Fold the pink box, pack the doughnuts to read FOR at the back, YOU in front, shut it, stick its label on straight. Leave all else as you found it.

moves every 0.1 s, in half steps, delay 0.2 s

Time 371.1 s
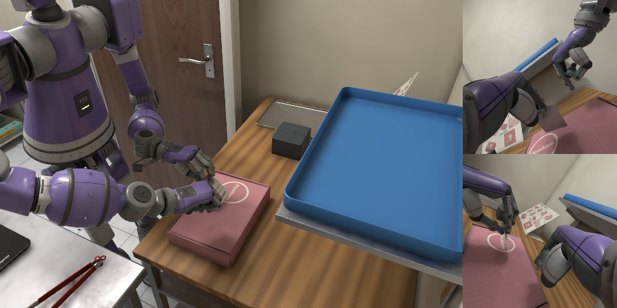C538 R480671411537591521580458544000t521544580i517548624m506543574r490540566e383599369 L475668437569563465443577528000t517466622i521456623m504452625r488453622e412657535

R515514496 L509512479494500487500t500504501i500499500m500501499
R515514494 L509512479492500488500t500505501m500501500
R515510496 L509512479493502489500i501497502
R510506497 L505508486496502493500t499504500m500499500
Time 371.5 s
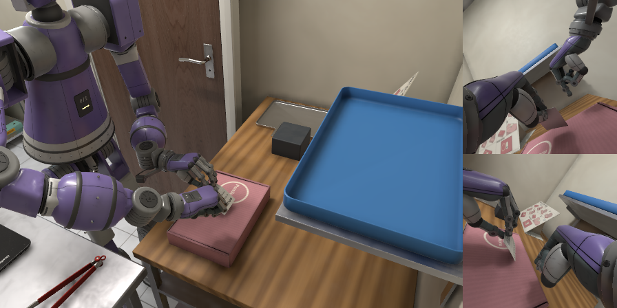C538 R483673410537591521580458544000t521544580i517548624m506543574r490540566e386602371 L477671432574555462451583525003t516471624i520455623m504452625r488453622e414657531

Lt499503500i500498501m500499500
hold
hold
R500500500500498500500 Lt500501500i500492502m500491500r501492500
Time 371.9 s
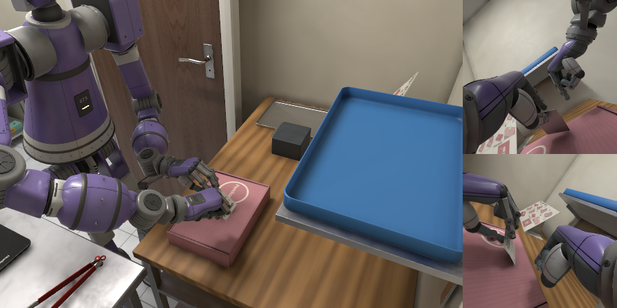C538 R484674410537591521580458544000t521544580i517548624m506543574r490540566e387602371 L477671431575553461453585524007t515474624i521452625m504452625r488453622e415657530

hold
Li500492502m500491501r501492500
Li500492501r500492499
Li501492501m500498500r500492499
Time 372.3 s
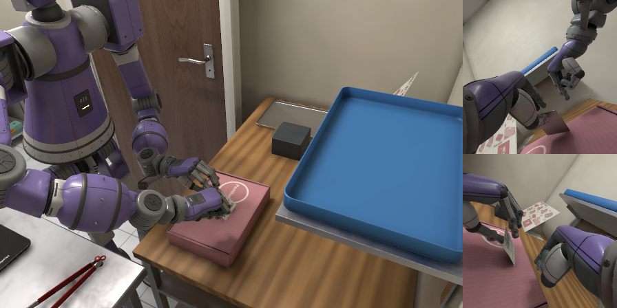C538 R484674410537591521579458544000t521544580i517548624m506543574r490540566e387602371 L477671431575553461453585524017t515475624i521444627m504443625r489445622e415657530

Li501493501r499491500
Li500499499r499489501
Lr499491501
Li500503498
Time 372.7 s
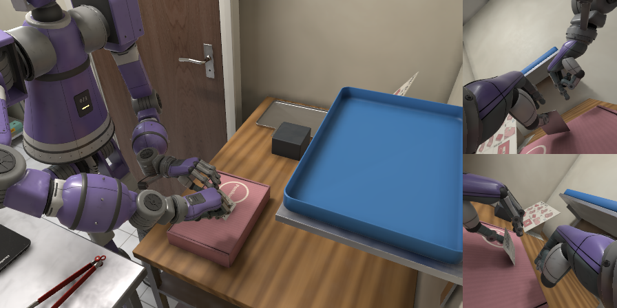C538 R484674410537591521579458544000t521544580i517548624m506543574r490540566e387602371 L477671431575553461453585524022t515476624i521437627m504441625r488434621e415657530

Li500502499
hold
hold
R504506505500490500500 L502500499493496504500
R507510511500478500500 L504500501486492508500
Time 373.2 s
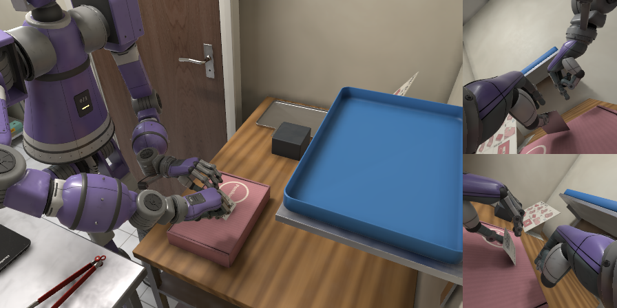C538 R484674410537591521579458544000t521544580i517548624m506543574r490540566e387602371 L477671431575553461453585524020t515476624i521440626m504441625r487429622e415657530

R510512512500472500500 L506502500480490510500
R509512510499472498500 L506502500480490510500
R510514512498472501500 L506502500480490510500
R507512511498476501500 L504502501484492509500
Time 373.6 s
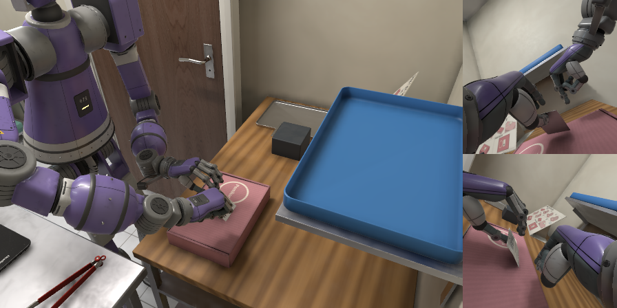C538 R485676412533590527570457558000t521544580i517548624m506543574r490540566e394602375 L478671431574553459446584510020t515476624i521440626m504441625r487429622e413658527

R506506507500484500500 L502500501489494505500
L500500500
L500500500500500500500
hold
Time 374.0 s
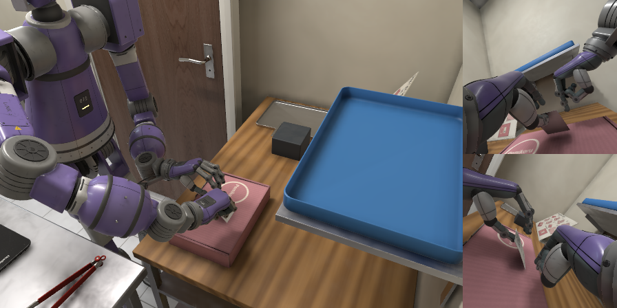C538 R486678414529591530562458566000t521544580i517548624m506543574r490540566e399603379 L479671431574552458443582501020t515476624i521440626m504441625r487429622e412658525

hold
hold
R503506510 L501504498
R506512521 L503508497
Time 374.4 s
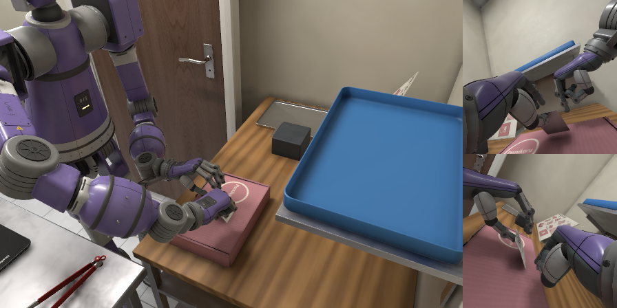C538 R486678414529591530562458566000t521544580i517548624m506543574r490540566e399603378 L479672431574553458443582501020t515476624i521440626m504441625r487429622e412658525

R507514527 L503510497
R509512525500502500500 L502510499
R508514523 L498516501503500503500
R506514523 L496520501505500509500
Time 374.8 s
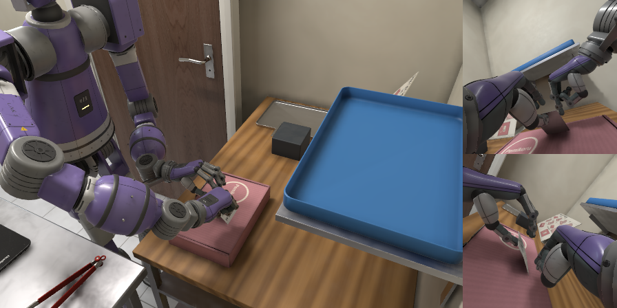C538 R488680419529591530563458565000t521544580i517548624m506543574r490540566e401605381 L479673430574552458443582501020t515476624i521440626m504441625r487429622e413658524

R505514517 L495522504506500513500
R505512511 L495522504506500515500
R502512508 L495524504508500514500
R500512508 L496522501508500514500
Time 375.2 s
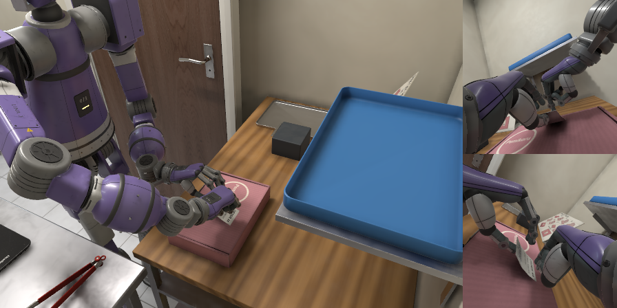C538 R489683422529591530563458565000t521544580i517548624m506543574r490540566e402608383 L478678431569560460436577505020t515476624i521440626m504441625r487429622e411658524

R500514506 L496522501508500514500
R502514506 L496520501506498515500
R503516503 L497512503505498509500
R501518502 L498504501
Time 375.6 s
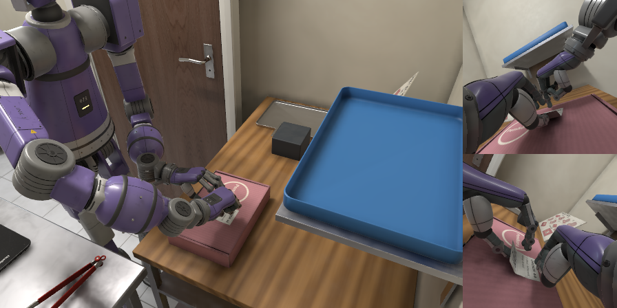C538 R489686424529591530563458565000t521544580i517548624m506543574r490540566e403610384 L477683432563569464429570508020t515476624i521440626m504441625r487429622e409658523

R500520500
R498518501
R494512502i499503501
R489512505
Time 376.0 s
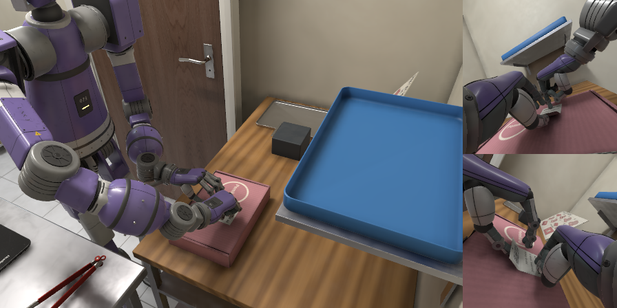C538 R489689424530590530563457565000t521544580i517548624m506543574r490540566e403612387 L477684432562570465428569508020t515476624i521440626m504441625r487429622e408658523

R486512508
R482510511i500502501
R482510511i500499500
R484508509
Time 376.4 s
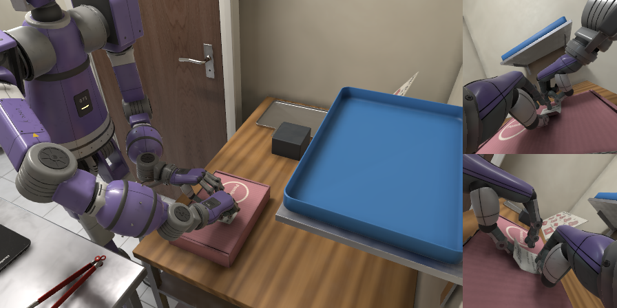C538 R487689425530590530563457565000t521544580i516554626m506543574r490540566e402613385 L477684432562570465428568509020t515476624i521440626m504441625r487429622e408658523

R484508509i501494498
R484508509i501493498
R488508508i501492498
Ri502490497
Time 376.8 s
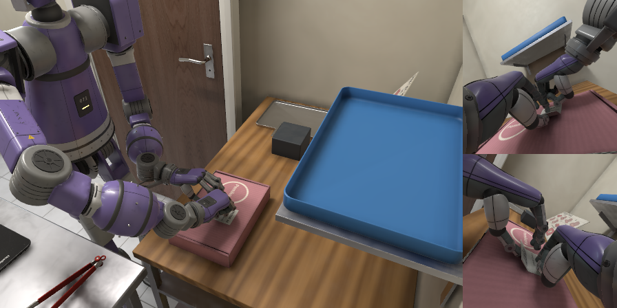C538 R485690426530590530563457565000t521544580i516555626m506543574r490540566e399612383 L477684432562570465428569508020t515476624i521440626m504441625r487429622e408658523

hold
Ri502489496
Ri502489496
hold
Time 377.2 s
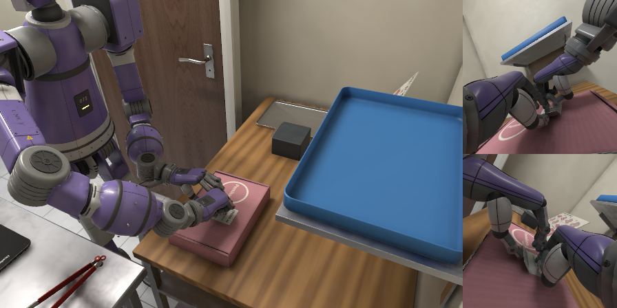C538 R484689427530590531563457565000t521544580i517551625m506543574r490540566e399612383 L477684432562570465428569508020t515476624i521440626m504441625r487429622e408658523

hold
hold
hold
L500500500504500507500e507500504
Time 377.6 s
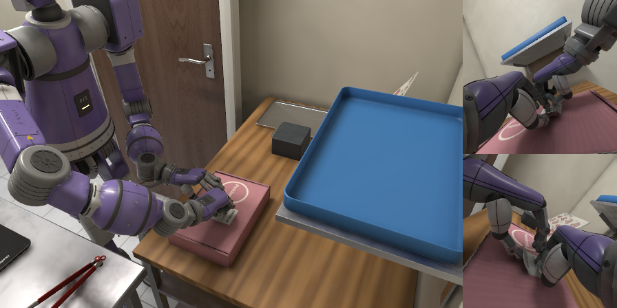C538 R484689427530590531563457565000t521544580i517547624m506543574r490540566e399612383 L477684432562570465428569508020t515476624i521440626m504441625r487429622e408658523

L498502501506500515500e511500503
L498502501507500519500
L496502501509500518500e513498501
L496502501509500516500
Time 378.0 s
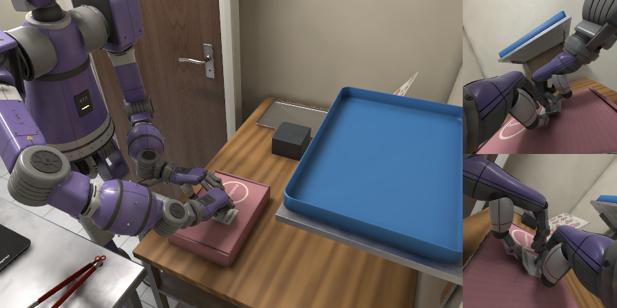C538 R484689427530590531563457565000t521544580i518547624m506543574r490540566e399612383 L477684432556576467422562511020t516476624i521440626m504441625r487429622e410658523

Ri501494498 L498502501509502516500e518498499
L496502501507500517500e519498501
L494502502508500514500
L490500503505500509500
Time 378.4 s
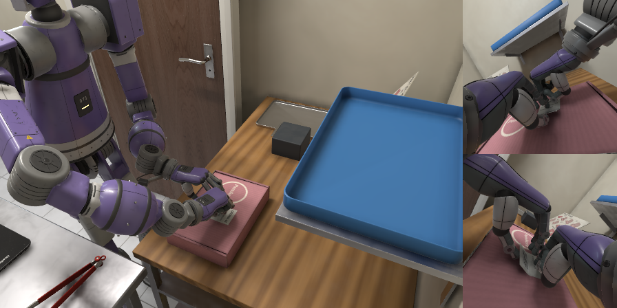C538 R484689427530590531563457565000t521544580i518546624m506543574r490540566e399612383 L475685433545585472415550514020t515475624i521440626m504441625r487429622e413658523

Ri500495498 L489498505504500505500
L486496508501500504500
L483496507
Ri500496498 L489498505
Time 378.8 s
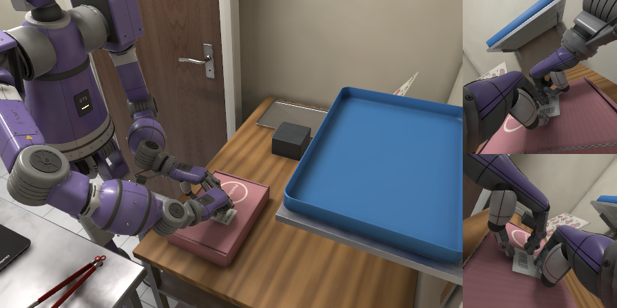C538 R484689427530590531563457565000t521544580i517546624m506543574r490540566e399612383 L473685434542587474413547516020t515475624i521440626m504441625r487429622e412658524

hold
Ri500496498
Ri501494497
Ri501494498
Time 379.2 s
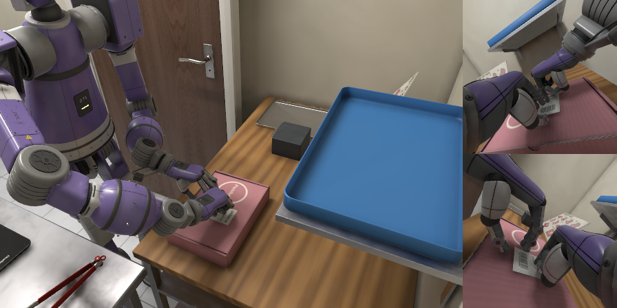C538 R484689427530590531563457565000t521544580i517547624m506543574r490540566e399612383 L471685435542587474413547516020t515475624i521440626m504441625r487429622e411658525

Ri500495498
Ri501494498 L501502498
Ri500497499
Ri500497499
hold
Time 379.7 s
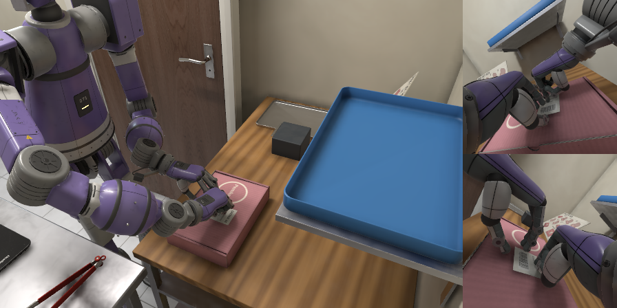C538 R484689427530590531563457565000t521544580i517547624m506543574r490540566e399612383 L471685434542587474413547516020t515475624i521440626m504441625r487429622e412658525

Ri500498499
hold
R491512498498502501500 L494492510t500501501i500489500m500489500r500501500
R478512504498506501500i500497499 L483478530t500507501i500484500m500484500r500495500e496498532
R468510511499510502500i500497499 L475468546t500512500i500481499m500483500r500489500
R461510517499510502500i500497499 L478462554t500516500i500482500m500482500r500486500
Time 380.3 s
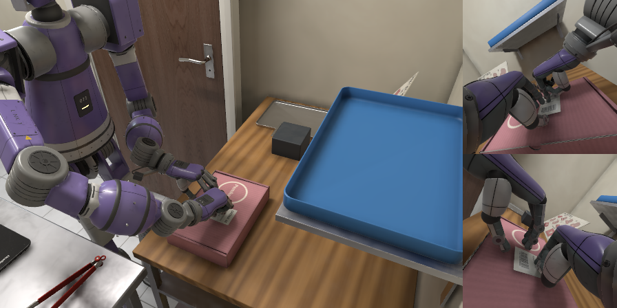C538 R483689427531590530564457564000t521544580i517548624m506543574r490540566e397612382 L470683437542587474413546516031t515478624i521431626m504431625r487428622e411658527

R463510516501510502500 L490458555t500517500i500482500m500482500r500484500
R464510514500510500500 L504454561t500514500i500487500m500485500r500487500
R468508503500510500500 L513454563
R470508483 L518454564
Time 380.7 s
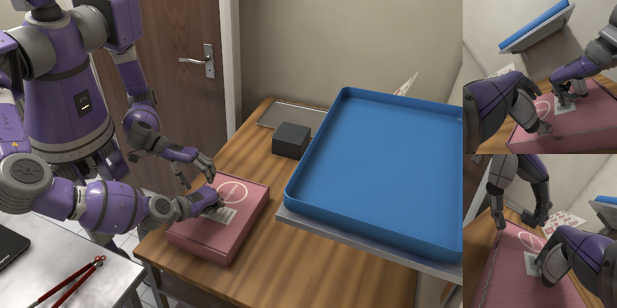C538 R476689430533590528569457559000t521544580i517548625m506543574r490540566e390614378 L467674449542587474413546516074t515497625i521408626m504409625r487409622e410656539

R491508469 L517456562i500499500
R525506462 L517454562
R550506461 L513466548
R559508465 L508484523
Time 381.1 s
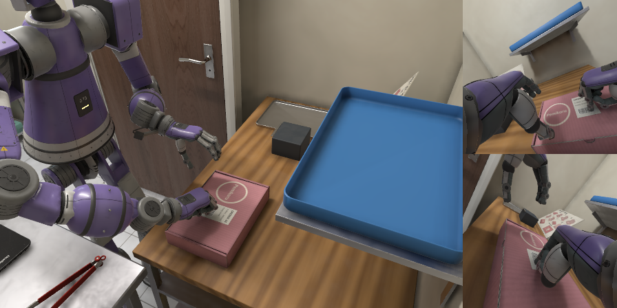C538 R475689426533590527570457557000t521544580i517546624m506543574r490540566e388614377 L470664462542587474413547516080t515501624i521406625m504406625r487406622e413652551

R560508475i500499499
R554508493
R545508514
R530510540
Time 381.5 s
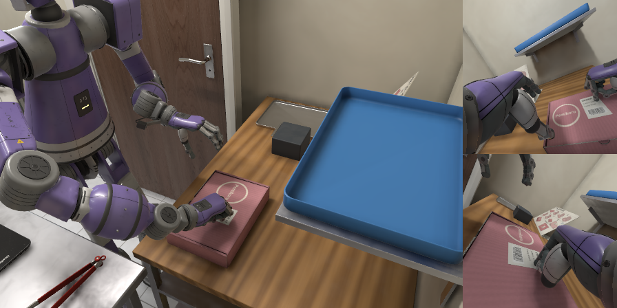C538 R486689421533590527570457557000t521543581i518543623m506543574r490540566e397613382 L471662465542587474413547516080t515501624i521406625m504406625r487406622e414651553

R501510549i499502501
R469510546i499503501
R446510536i499503500 L500500500
R436510532i499503500
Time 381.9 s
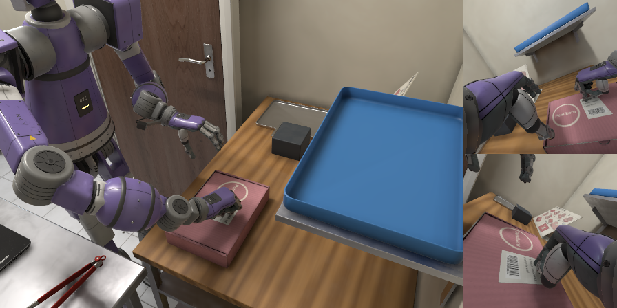C538 R486689430533590527570457557000t521544580i517546624m506543574r490540566e399614384 L472662465542587474413546516080t515501624i521406625m504406625r487406622e414651553

R441500529501502502500i499503501
R453486519499506502500i499504501
R467466507500508500500
R479448493500510500500i499502500
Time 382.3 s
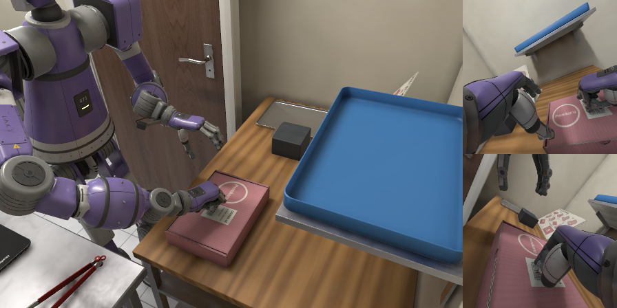C538 R476688435533591525572458555000t521544580i517547624m506543574r490540566e390615378 L471662465542587474413547516080t515501624i521406625m504406625r487406622e414651553

R481438476500512500500i500502501
R477434461500512500500i500502501
R472430450500510500500
R469430448500510500500i499500500
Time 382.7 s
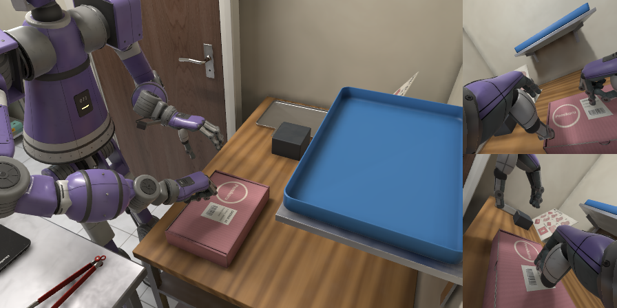C538 R472676430536591523576458550000t521544580i517548625m506543574r490540566e382608371 L472662465542587474413547516080t515501624i521406625m504406625r487406622e414651553

R471428446502510499500
R471432448501510502500i500499500
R476446459501508502500
R488474480
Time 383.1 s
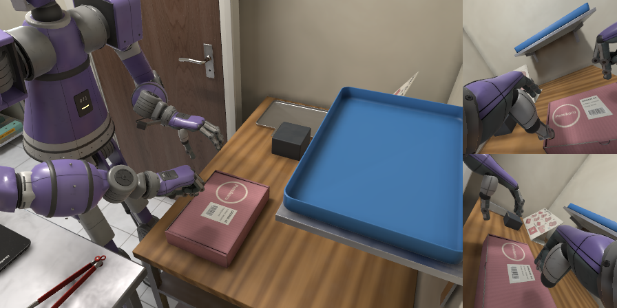C538 R466661419537591520579458544000t521544580i517548625m506543574r490540566e372595364 L471662465542587474413547516080t515501624i521406625m504406625r487406622e414651553

hold
hold
R500500500
Rt500500502i500503501m500500501
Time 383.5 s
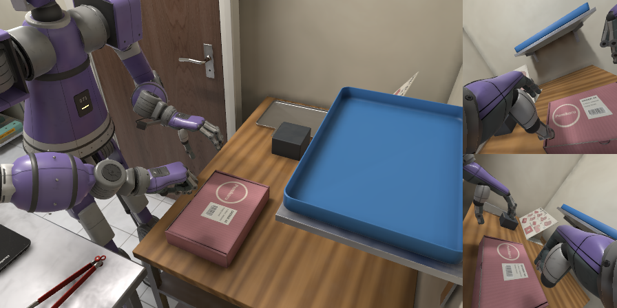C538 R464658416537591519580458542000t521544580i517547624m506543574r490540566e370592363 L472662465542587474413546516080t515501624i521406625m504406625r487406622e414651553

R500500500t499498518i499518504m499501512r500499505
Rt497481538i500534504m498509531r499501525
Rt495458540i502543501m498538546r498527550
Rt495449523i504538497m498559536r498555548
Ri504525495m500551516r498562525
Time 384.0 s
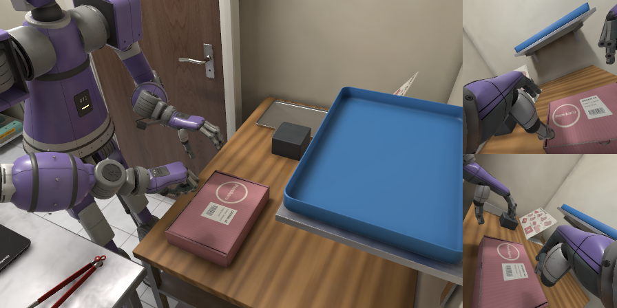C538 R464658416537591519580458542011t519535610i517573629m505547599r490539585e370592363 L471662465542587474413547516080t515501624i521406625m504406625r487406622e414651553

Rt499482497m501525501r500534505
Rm500509499r500516498
Rm500503500r500507499
hold
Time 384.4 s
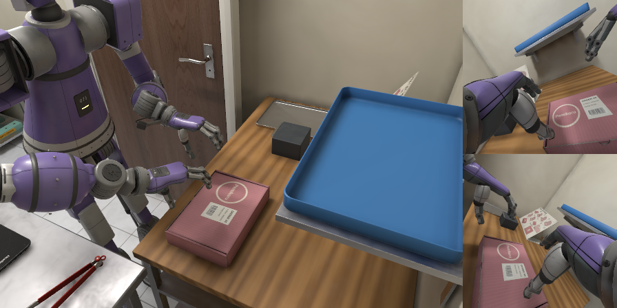C538 R464658416537591519580458542096t515489623i521602625m504604625r488600623e370592363 L471662465542587474413547516080t515501624i521406625m504406625r487406622e414651553

hold
hold
hold
hold
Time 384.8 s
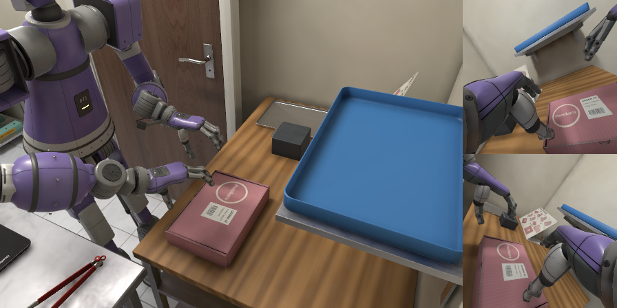C538 R464658416537591519580458542096t515488623i521603625m504606625r488606622e370592363 L471662465542587474413547516080t515501624i521406625m504406625r487406622e414651553

hold
hold
hold
hold
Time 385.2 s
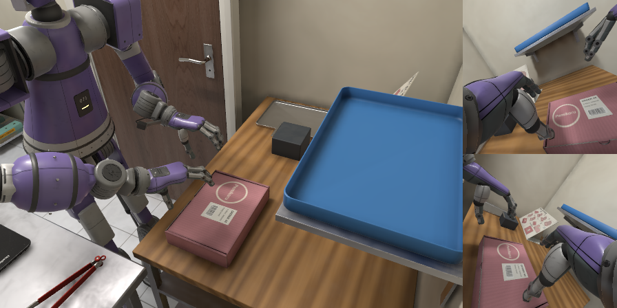C538 R464658416537591519580458542096t515488623i521603625m504606625r488606622e370592363 L471662465542587474413547516080t515501624i521406625m504406625r487406622e414651553

hold
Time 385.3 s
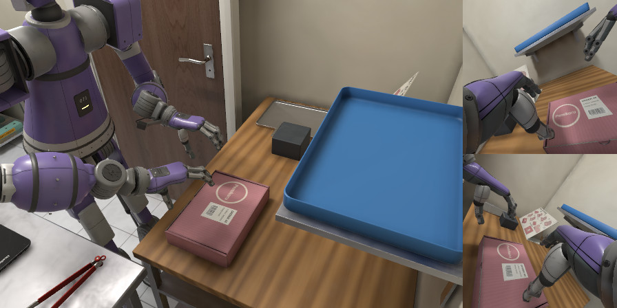C538 R464658416537591519580458542096t515488623i521603625m504606625r488606622e370592363 L471662465542587474413547516080t515501624i521406625m504406625r487406622e414651553

hold
hold
hold
hold
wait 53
done
